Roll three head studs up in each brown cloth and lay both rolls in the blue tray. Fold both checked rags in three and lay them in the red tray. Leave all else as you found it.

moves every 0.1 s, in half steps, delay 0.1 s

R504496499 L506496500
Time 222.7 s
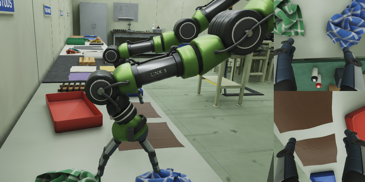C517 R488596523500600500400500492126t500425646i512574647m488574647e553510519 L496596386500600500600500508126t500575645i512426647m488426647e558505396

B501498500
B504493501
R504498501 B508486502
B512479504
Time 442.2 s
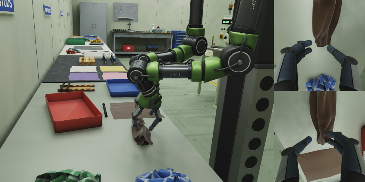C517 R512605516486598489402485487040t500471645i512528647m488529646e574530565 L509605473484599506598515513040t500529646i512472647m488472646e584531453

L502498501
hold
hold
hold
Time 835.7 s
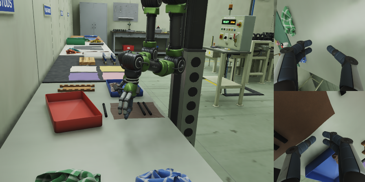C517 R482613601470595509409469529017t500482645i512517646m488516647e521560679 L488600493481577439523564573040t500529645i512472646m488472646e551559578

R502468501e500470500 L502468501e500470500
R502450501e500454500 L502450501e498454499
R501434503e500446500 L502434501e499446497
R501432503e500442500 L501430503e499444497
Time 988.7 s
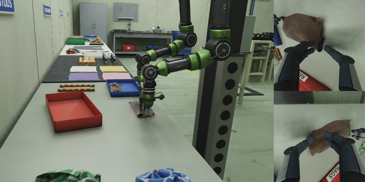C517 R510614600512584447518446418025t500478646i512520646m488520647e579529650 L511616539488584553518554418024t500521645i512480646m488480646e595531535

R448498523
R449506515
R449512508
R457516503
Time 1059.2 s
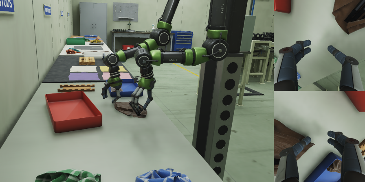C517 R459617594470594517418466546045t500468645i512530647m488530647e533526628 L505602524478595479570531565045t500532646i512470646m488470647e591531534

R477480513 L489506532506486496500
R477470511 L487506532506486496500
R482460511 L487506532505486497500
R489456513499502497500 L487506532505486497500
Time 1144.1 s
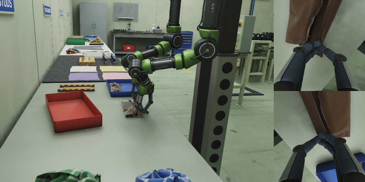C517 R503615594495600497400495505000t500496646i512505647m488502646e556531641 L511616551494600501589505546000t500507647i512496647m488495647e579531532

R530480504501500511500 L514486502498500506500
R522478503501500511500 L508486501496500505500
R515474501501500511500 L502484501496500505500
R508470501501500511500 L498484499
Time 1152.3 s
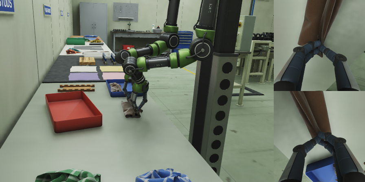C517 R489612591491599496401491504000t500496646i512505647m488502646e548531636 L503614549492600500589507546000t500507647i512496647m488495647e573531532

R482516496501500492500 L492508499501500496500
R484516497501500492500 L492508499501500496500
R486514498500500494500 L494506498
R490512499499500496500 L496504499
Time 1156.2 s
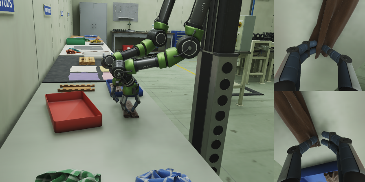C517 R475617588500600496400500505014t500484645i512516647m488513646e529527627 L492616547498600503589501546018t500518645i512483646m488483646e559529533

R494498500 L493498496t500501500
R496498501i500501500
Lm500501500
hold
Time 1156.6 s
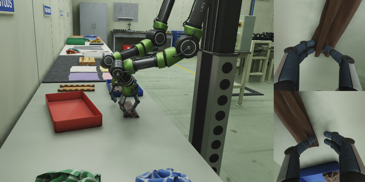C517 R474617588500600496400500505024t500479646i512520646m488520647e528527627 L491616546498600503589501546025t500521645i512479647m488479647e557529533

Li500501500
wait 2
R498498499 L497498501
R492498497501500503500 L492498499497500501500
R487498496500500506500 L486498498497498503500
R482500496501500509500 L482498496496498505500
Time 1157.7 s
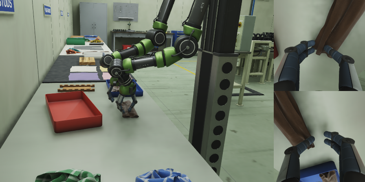C517 R470617588493600497400494505024t500479646i512520646m488520647e527527626 L487615545493600500588506547024t500521645i512480647m488480647e556529533

R494466506496498526500 L497472484492492523500
R497466508495500522500 L499472485493494521500
L499480489
L500488494497498508500
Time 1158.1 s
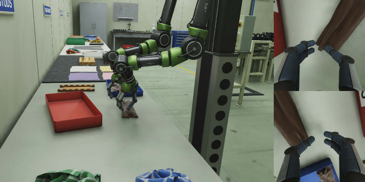C517 R469611589480598494402481504024t500479646i512520646m488520647e536529631 L486611542480598496585519549024t500521645i512480647m488480647e565530532

R499494502
hold
hold
hold
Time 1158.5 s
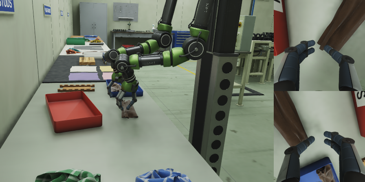C517 R468611589479598494402480504024t500479646i512520646m488520647e537529631 L486611542479598495584520550024t500521645i512480647m488480647e566530532

hold
hold
hold
R501498498501498504500t500502500i500499500m500498500 L505496491499506502500t500508500i500492500m500492500
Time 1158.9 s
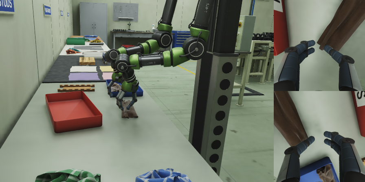C517 R469611589479598494402480504024t500479646i512520646m488520647e537529631 L486610542479598495584520550024t500521645i512480647m488480647e566530532

R502494494501498509500t500509497i500494498m500493498 L511490480498514506500t500513500i500487500m500487500
R504490489501496517500t500503499i500498499m500498499 L520484466497524509500
R505486485501496521500t500509497i500493498m500493498 L525478456496534513500
R506484481500494525500t500498501i500500501m500500501 L531478451496540513500
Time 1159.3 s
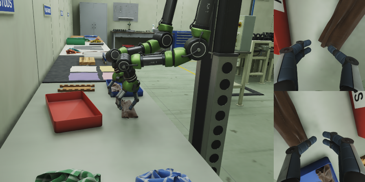C517 R469610588475597494403475503015t500484644i512517645m488516646e539530632 L487609539476597496587523543047t500533646i512469647m488469647e568531532

R506484481499494527500t500503500i500498500m500498500 L532478454496544513500
R507488479499492527500t500496502i500502501m500502501 L530484459496544513500
R505492478499492527500i500501501 L526490465496544513500
R508494477499492527500 L525494470498544512500
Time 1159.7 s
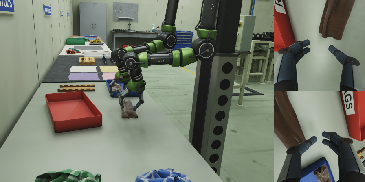C517 R469608585462592493408461500013t500485645i512516646m488515646e544531634 L491606532468595501593531521050t500534645i512467647m488467647e576531532

R508496477499494527500 L524496472498546512500
R510496476499494527500 L523496474500546513500
R513498475499492527500 L523496474500546513500
R515498473499492527500 L523496476500546513500
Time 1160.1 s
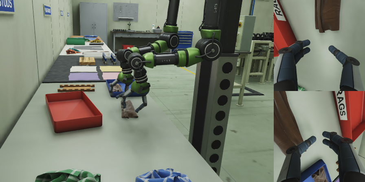C517 R470607581449586492414449497016t500483645i512517647m488516646e549531636 L495605527463593509593537498050t500534645i512467647m488467647e582531532

R516498471499492527500 L523496476501544511500
R515498473499492527500 L520496479499544510500
R513498473499492527500 L519498481501544511500
R515500473499492527500 L518498483498546512500
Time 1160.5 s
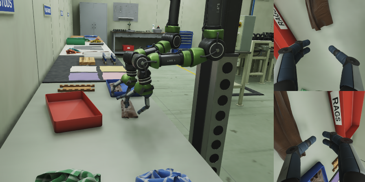C517 R471607576437577489423437493016t500483645i512517647m488516646e553531639 L498605524461590519587543476050t500534645i512467647m488467647e587531534

R516500476500494525500 L520498485500546513500
R516502476500494525500 L519498487500546513500
R514500477500494525500 L518500491500546513500
R516504476499494521500 L515500492501546511500
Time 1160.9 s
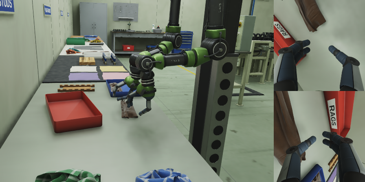C517 R473607572428568487433427490016t500483645i512517647m488516646e555531641 L500605522461587529576548456050t500534645i512467647m488467647e590530535

R516506476499494516500 L515502494501546509500
R516510476498494514500 L515504494504546508500
R516512478498494514500 L514508496504546506500
R515514480498496514500 L514512496504546506500
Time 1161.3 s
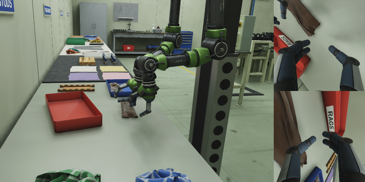C517 R475608568422561484440420489016t500483645i512517647m488516646e555531642 L502605521465585539560552440050t500534645i512467647m488467647e591530536

R514514484498496512500 L513514498504546506500
R510514489499496510500 L513516498504546506500
R506514496 L511518497504546506500
R503514499 L511520497504546506500
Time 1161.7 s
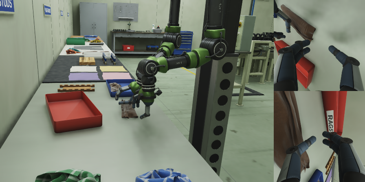C517 R477610566418555482446416488016t500483645i512517647m488516646e554531641 L505608521475583550540556427050t500534645i512467647m488467647e589530536

R502514501 L511522499504544506500
R502512501 L511520499503538505500
R502510501 L508516501503530505500
L506510500501520503500
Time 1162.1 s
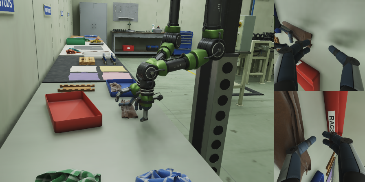C517 R477613566418555482447416488016t500483645i512517647m488516646e554531641 L506611520485581557522559422050t500534645i512467647m488467647e587531536

hold
L502500501
hold
hold
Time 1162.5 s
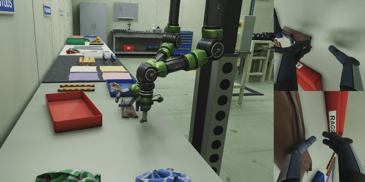C517 R477613566418555482447416488016t500483645i512517647m488516646e554531640 L506612520487581558518559421050t500534645i512467647m488467647e586531535

hold
hold
L501498503
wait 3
R502502501
R502504501
R502506501
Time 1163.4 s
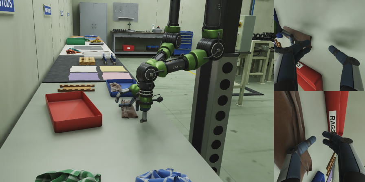C517 R477613566418555482447416488016t500483645i512517647m488516646e554531640 L506612520487581557518559421050t500534645i512467647m488467647e586531535

hold
R501506503
R501506503
R501506503
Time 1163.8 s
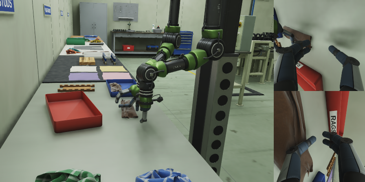C517 R477614566418555482447416488016t500483645i512517647m488516646e554531640 L506612520487581557518559421050t500534645i512467647m488467647e586531535

R504506501
R509506503
R515504505
R519504506
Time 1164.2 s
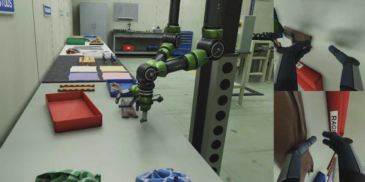C517 R478615565419555482446417488014t500485645i512517647m488516646e554531640 L506612520487581557518559421050t500534645i512467647m488467647e586531535

R521504507t500497501
R521502507
R521502507t500496501
R520504509
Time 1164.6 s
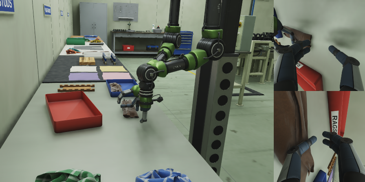C517 R480615566419555482446417488015t500484645i512517647m488516646e555531642 L506612520487581557518559421050t500534645i512467647m488467647e586531535

R520504509t500496501
R521504507t500496501
R523504508t500495501
R523504508
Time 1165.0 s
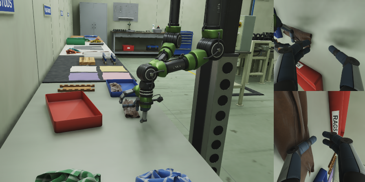C517 R483615566419555482446417488015t500484646i512517647m488516646e555531643 L506612520487581557518559421050t500534645i512467647m488467647e586531535

R520504509
R520504509
R520504509
R522504509
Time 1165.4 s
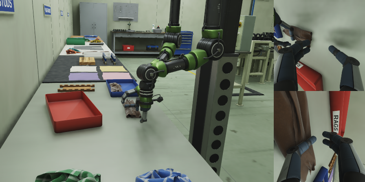C517 R486615567419555482446417488015t500484645i512517647m488516646e556531644 L506612520487581557518559421050t500534645i512467647m488467647e586531535

R522504509t500495500
R521504507
R519504506t500494501
hold
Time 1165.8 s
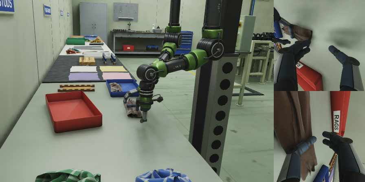C517 R488615568419555482446417488015t500484644i512517647m488516646e556531646 L506612520487581557518559421050t500534645i512467647m488467647e586531535

hold
Rt500494502
hold
hold
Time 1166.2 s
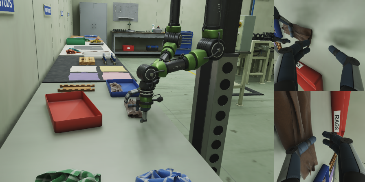C517 R490614568419555482446417488016t500483645i512517647m488516646e557531647 L506612521487581557518559421050t500534645i512467647m488467647e586531535

R501506504
hold
hold
Rt500494502
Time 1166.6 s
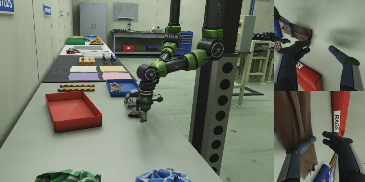C517 R490615568419555482446417488016t500483645i512517647m488516646e557531647 L506612520487581557518559421050t500534645i512467647m488467647e586531535

R507504504
R513504506
R516504508
R518504508
R520504509
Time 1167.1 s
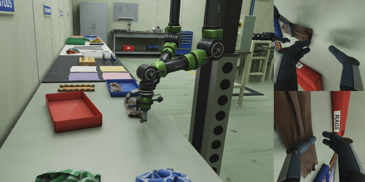C517 R491614568419555482446417488016t500482646i512517647m488516646e557531648 L506612520487581557518559421050t500534645i512467647m488467647e586531535

R520504509
R520504509
R520504509
R520504509
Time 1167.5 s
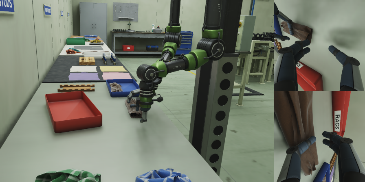C517 R493614569419555482446416488017t500482646i512517647m488516646e557531649 L506612520487581557518559421050t500534645i512467647m488467647e586531535

R521504507t500495501
R520506509
R520504509
R520504509
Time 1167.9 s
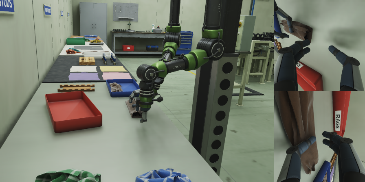C517 R497615570418555482446416488016t500483646i512517647m488516646e557530651 L506612520487581557518559421050t500534645i512467647m488467647e586531535

R521504507
R521504507t500495501
R519504506
R515502505
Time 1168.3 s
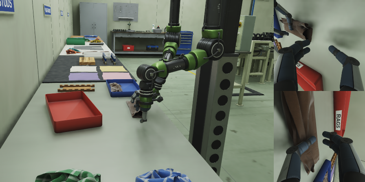C517 R499615570418555482447416488016t500483646i512517647m488516646e557530652 L506612520487581557518559421050t500534645i512467647m488467647e586531535

hold
R505502504
Rt500494501
hold
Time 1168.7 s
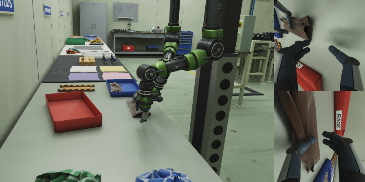C517 R501615571418555482447416488016t500483645i512517647m488516646e557530653 L506612521487581557518559421050t500534645i512467647m488467647e586531535

hold
hold
R502498501t500494502
R501494503
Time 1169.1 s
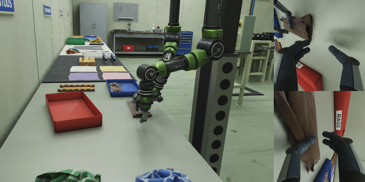C517 R501615571418555482447416488016t500483645i512517647m488516646e557530653 L506612520487581557518559421050t500534645i512467647m488467647e586531535

R501488503
R499482504
R493478502501502503500t500497501
R480480498t500501500
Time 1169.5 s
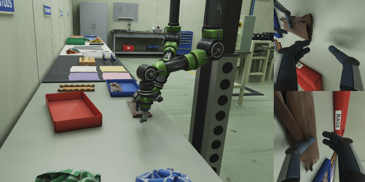C517 R501613571418555482447416488020t500478647i512517647m488516646e557530653 L506612520487581557518559421050t500534645i512467647m488467647e586531535

R466486495t500504499
R448492491t500505498
R439496488500500500500
R441498489
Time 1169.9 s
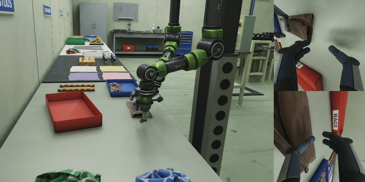C517 R495611570418554483447416488017t500481646i512517647m488516646e558530651 L506612520487581557518559421050t500534645i512467647m488467647e586531535

R451500490t500501500
R466506493
R478512495
R490514499
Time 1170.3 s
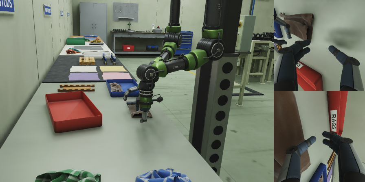C517 R487611568418554482447416488016t500483645i512517647m488516646e557531647 L506612520487581557518559421050t500534645i512467647m488467647e586531535

R496514501
hold
R500506500
hold
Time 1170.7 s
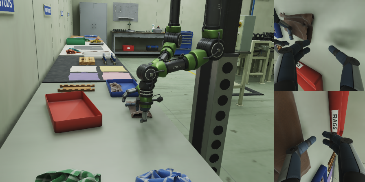C517 R486613568418554483447416488016t500483645i512517647m488516646e556531646 L506612520487581557518559421050t500534645i512467647m488467647e586531535

hold
hold
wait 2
R502502501
R502504501
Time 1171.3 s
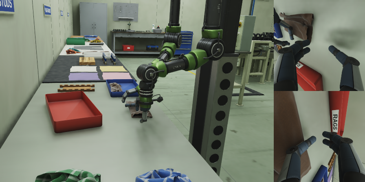C517 R486614568418554483447416488016t500483645i512517647m488516646e556531645 L506612520487581557518559421050t500534645i512467647m488467647e586531535

R502504501
R502506501
hold
R501506503
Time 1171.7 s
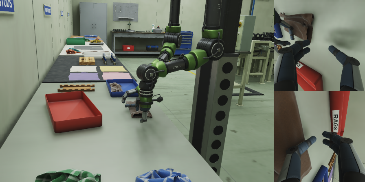C517 R486614568418554482447416488015t500483645i512517647m488516646e556531645 L506612520487581557518559421050t500534645i512467647m488467647e586531535

R501506503
R503504503t500498500
R509504503t500497501
R513504504
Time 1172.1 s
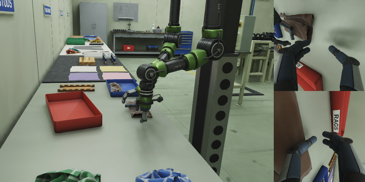C517 R486615568418555482446416488014t500485645i512517647m488516646e556531645 L506612521487581557518559421050t500534645i512467647m488467647e586531535

R519502506t500496501
R520502509
R520504509
R520504509
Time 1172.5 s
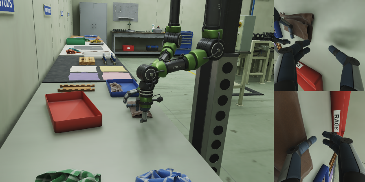C517 R489615568418555482447416488015t500484645i512517647m488516646e556531646 L506612520487581557518559421050t500534645i512467647m488467647e586531535

R521504507t500496500
R523504508
R520504509
R520504509t500496501
